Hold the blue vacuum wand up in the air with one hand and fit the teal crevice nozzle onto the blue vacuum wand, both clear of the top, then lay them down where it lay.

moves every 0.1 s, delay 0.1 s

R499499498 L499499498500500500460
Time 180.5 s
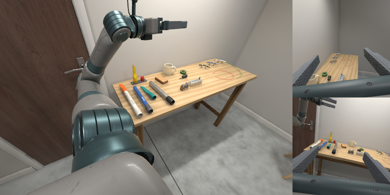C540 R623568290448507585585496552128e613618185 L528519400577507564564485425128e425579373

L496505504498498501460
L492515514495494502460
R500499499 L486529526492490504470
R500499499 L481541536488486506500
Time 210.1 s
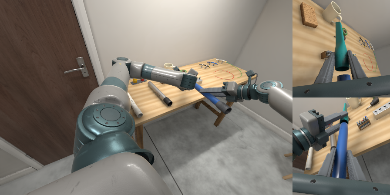C540 R579599381445552566577563514031e605556252 L569603426528545585556421524035e467565389

L502498492
L504497489
L504497487
L503497487
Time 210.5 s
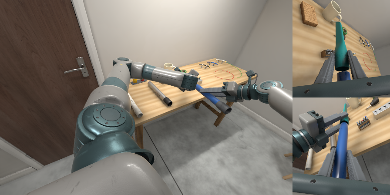C540 R579599381445552566577563514031e605556252 L569603424528545585556421524035e468566389

L503497487
L502497489
L502497490
hold
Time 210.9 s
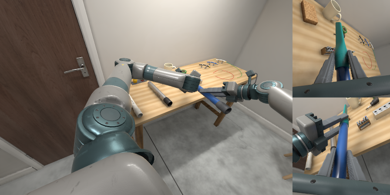C540 R579599381445552566577563514031e605556252 L570603421528545585556421524035e471566389

hold
hold
hold
L500498495
L501498492
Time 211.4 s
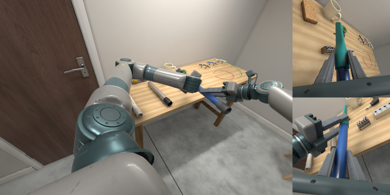C540 R579599381445552566577563514031e605556252 L571602420528545585556421524035e471567389

L502498488
L503497486
L504497483
L505496481
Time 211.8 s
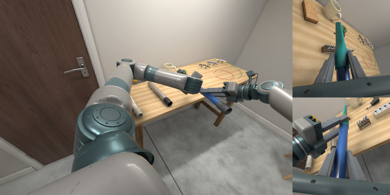C540 R580599381445552566576563514031e605556252 L571602417527545585556421524035e473567389

L505496481
L506496479
L506496479
L506497480
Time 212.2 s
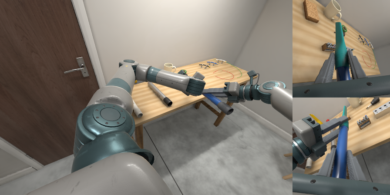C540 R580599380445552565576563515031e606556251 L572602414526545585556421525035e476568389

L504497485
L502498490
L500498497e497495501
L499499501
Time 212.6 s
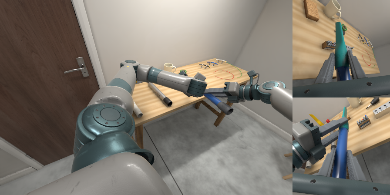C540 R580599380445552565576563515031e606556251 L573602412526545585556421525035e477569389

L498499505
L498499506
L498499506
hold
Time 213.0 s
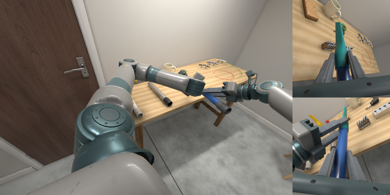C540 R579599382446552566577563514031e605556252 L572602414528545585556421524035e476568389

hold
L498498501500500500500
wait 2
R499499498500500500500
hold
L499499501
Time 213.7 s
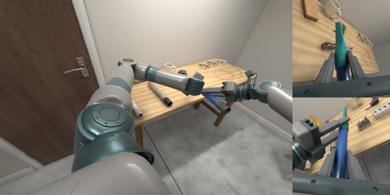C540 R579599382446552566577563514031e604556252 L572602414529545584556421524035e475567389

hold
hold
R499498498
L499498500
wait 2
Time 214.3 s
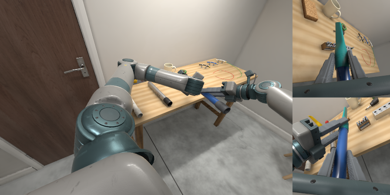C540 R579599382446552566577563514031e604556253 L572602414529545584556421524035e474567389

R500499497500500500510
hold
hold
hold
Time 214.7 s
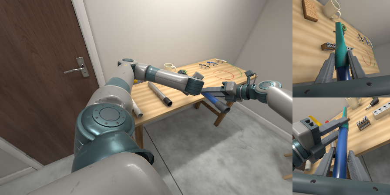C540 R579599382446552566577563513041e604556253 L572602415528545585556421524035e474567389

R500497498
R507489496
R515480494501499500521 L498499498
R527472490 L490500497498500501500
R535469485 L479503496497500504500
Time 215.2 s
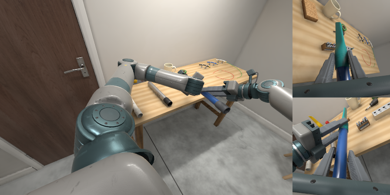C540 R581597382446552566577563514050e605555252 L572602415528545585556421524035e474567389

R542472477500500500500 L462506494495499508500
R546478469 L447509493494499511500
R545486466 L434512492493498513500
R539491467 L428514493493498515500
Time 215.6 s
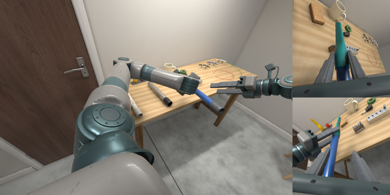C540 R593589376446552566577563514062e609552248 L563604414525550583561425527035e467565389

R526495477e511497487 L425514494492497517500
R514497486e505498495 L424515496492496518500
L423515498492496518500
L422515500492495519500
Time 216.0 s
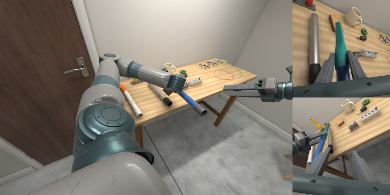C540 R603587369446551566577563514062e614551242 L540609412514559579572439533035e451559387

L422514503493495520500
L423514505493495520500
L423514508494494521500
L424514511494494522500
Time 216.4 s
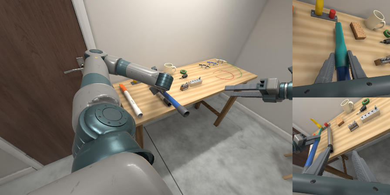C540 R604587368445552566577563514062e614550242 L516614413497566575581458541035e437553383

L425514515495493523500
L428513518495493523500
L433513523496493522500
L441512528497494520500
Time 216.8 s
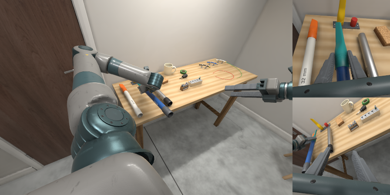C540 R604587368445552566577563514062e614550242 L493619418476567570586481548035e428548379

L453514535498495515500
L464516541499497510500
L475519542
L483521540
